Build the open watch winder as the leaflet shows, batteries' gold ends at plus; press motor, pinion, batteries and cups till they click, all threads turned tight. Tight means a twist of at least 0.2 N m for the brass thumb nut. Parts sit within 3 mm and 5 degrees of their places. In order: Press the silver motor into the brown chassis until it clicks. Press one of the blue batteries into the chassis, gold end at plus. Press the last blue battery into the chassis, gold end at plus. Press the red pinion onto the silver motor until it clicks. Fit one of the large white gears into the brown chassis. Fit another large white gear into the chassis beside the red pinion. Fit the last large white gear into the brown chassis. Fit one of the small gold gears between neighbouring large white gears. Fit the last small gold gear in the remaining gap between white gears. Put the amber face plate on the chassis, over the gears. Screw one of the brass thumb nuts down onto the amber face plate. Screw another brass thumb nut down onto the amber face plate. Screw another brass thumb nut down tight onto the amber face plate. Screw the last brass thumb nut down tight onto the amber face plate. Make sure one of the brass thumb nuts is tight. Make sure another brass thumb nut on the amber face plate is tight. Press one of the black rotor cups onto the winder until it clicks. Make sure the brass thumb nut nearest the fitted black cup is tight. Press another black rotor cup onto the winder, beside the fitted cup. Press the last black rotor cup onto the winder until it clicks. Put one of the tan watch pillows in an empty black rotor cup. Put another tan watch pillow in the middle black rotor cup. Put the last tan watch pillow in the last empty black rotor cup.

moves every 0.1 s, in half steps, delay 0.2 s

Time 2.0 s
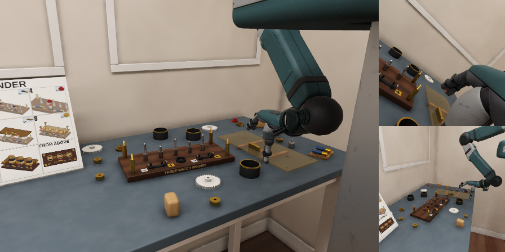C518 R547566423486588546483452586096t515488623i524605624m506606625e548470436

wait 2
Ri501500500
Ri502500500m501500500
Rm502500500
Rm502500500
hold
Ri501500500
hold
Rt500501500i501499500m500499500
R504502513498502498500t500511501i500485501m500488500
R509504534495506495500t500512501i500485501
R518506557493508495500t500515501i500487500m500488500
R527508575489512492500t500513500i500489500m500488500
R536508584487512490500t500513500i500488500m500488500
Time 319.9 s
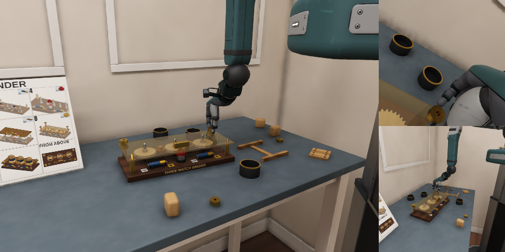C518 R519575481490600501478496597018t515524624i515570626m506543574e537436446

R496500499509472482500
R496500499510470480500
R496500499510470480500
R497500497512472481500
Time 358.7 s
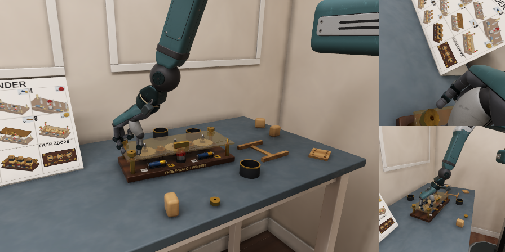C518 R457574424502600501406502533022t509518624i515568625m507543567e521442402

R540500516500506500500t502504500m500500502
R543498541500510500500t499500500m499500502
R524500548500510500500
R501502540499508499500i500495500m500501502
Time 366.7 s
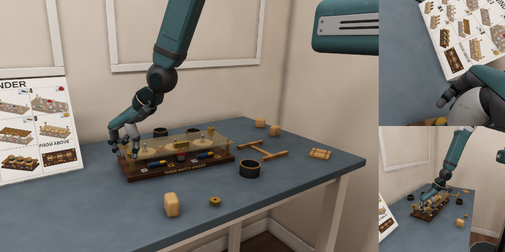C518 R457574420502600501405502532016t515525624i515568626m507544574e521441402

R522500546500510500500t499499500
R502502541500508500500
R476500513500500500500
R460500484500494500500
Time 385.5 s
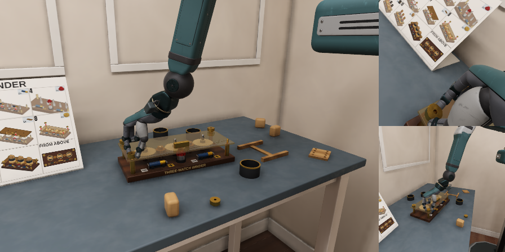C518 R461575425486598486420497559007t514531624i515562625m507545562e522443406

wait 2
R496498496t508528488i505473488
Rt504512496i502488496
Rt500499500i500501500
Rt501497500i500503500
Rt501496500i500504500
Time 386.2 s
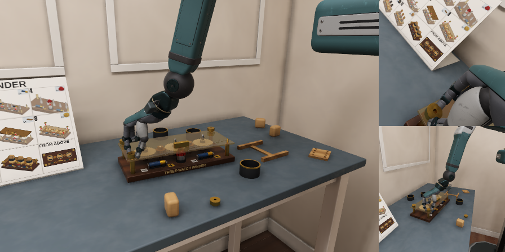C518 R461575425486598486420497560008t514531624i515563625m507545562e522443406

Rt502494500i500506500m500499504
Rm500499506
Rt501494500i500504500m499500507
R501500501t500497501m499500506
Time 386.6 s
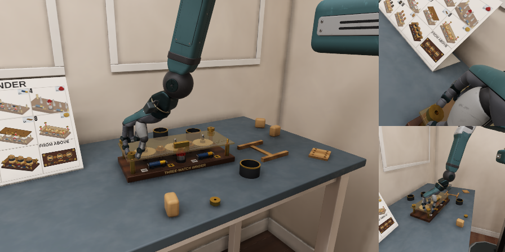C518 R460575425486598486420497559016t514525624i515569625m507544564e522443406

Rt500499501m500500506
Rm500500502
R500500500m500500502
Rm500500502
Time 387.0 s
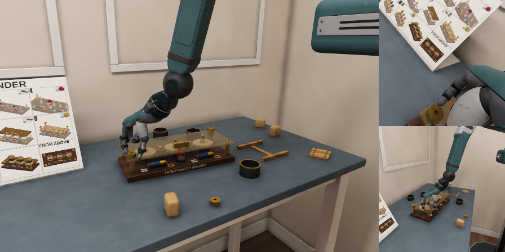C518 R460575425486598486420497559021t515522624i515572625m506544572e522443406

Rm500500502
hold
hold
R499500499
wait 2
R499498499503498500500t500502500
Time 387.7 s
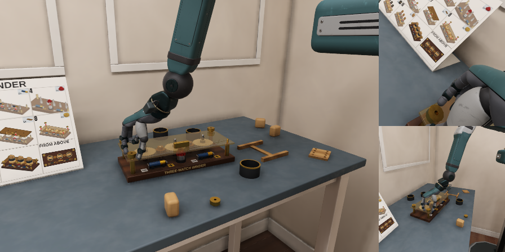C518 R460575425486598486420497559020t515522625i515572625m506544574e522443406

R500498497508488497500t500504499i500499500
R498498496515478493500t501508498i501495499m500500498
R498498496520472491500t500502499i500499500m500500501
R498498496521470490500t500505499i500496499m500500499
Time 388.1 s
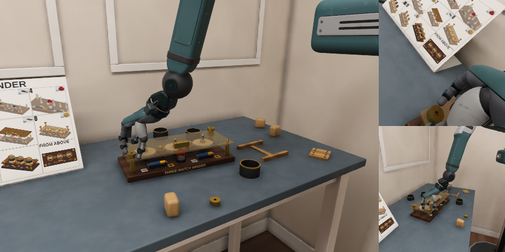C518 R460575424489599491415496552016t515526624i515570625m506544574e522442405

R497498497521470490500t500508499i500493499m500500497
R497500497520474491500t501509498i501491498
R497500497511484494500t500495501i500503501m500500502
R499498499504494498500t499493501m500500502
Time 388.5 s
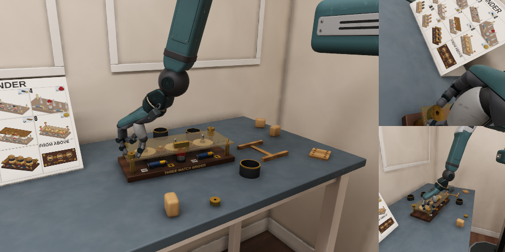C518 R460575424497600505405496532010t516529623i516565624m506544571e522442404

Rt499492502i499506502m500500502
Rt499496501i499502501m500500501
Rt500506500i500496500
Rt500509499i500493499
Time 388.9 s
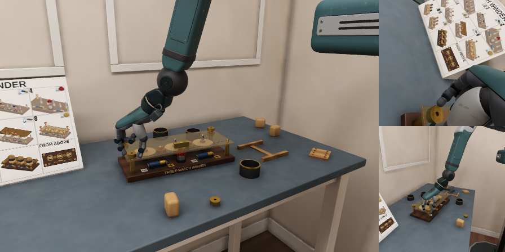C518 R460574424498600507404496529020t515522625i515571626m506543573e522442404

Ri500493500
Rt500506500i500495500
R500500500t500501500i500499500
Rt501513496i502488496m500500499
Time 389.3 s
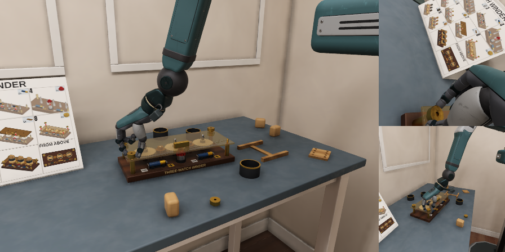C518 R460574424498600507404496529010t515529625i515565626m507543574e522442404

Rt503526490i504475490m500500497
Rt504535484i506467484
Rm500500497
Rt505534485i506467484m500500497
Ri506467484m500500497
Rm500500497
R500500500
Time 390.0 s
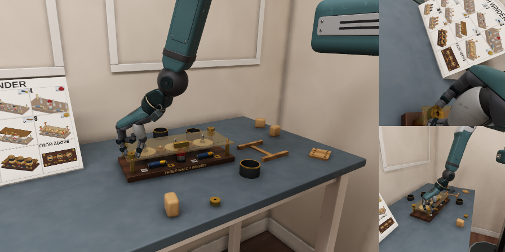C518 R460575424498600507404496529007t514531624i516563625m507544569e522442404

R500500500497502500500m500500497
R501500501492512503500
R500500503483522506500
R502500504482526508500m500501498
R502500504483526509500
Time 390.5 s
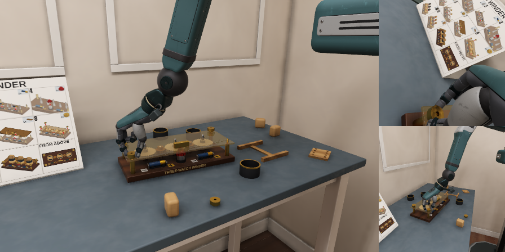C518 R460575424496600503406496535007t513531624i516563625m507544565e522442404

R503500506483526509500t509534485m500501498
R503500506483526509500
R504500504483526512500
R506500506481528515500t513534485
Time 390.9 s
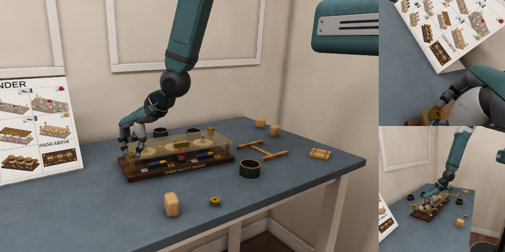C518 R460575424489599490415496553007t510531624i517563625m507545563e522442405

R506502506481530517500
R507502507481530517500
R507502507482528519500t517534485
R507502507485524519500
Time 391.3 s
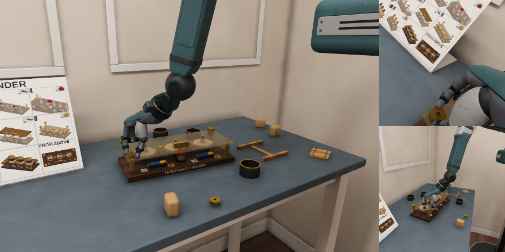C518 R460575424476595480428496569007t506532623i518563625m507545563e522444406

R507502507492514512500t520533485
R504502507496506504500
Rt522531486i504466483
hold
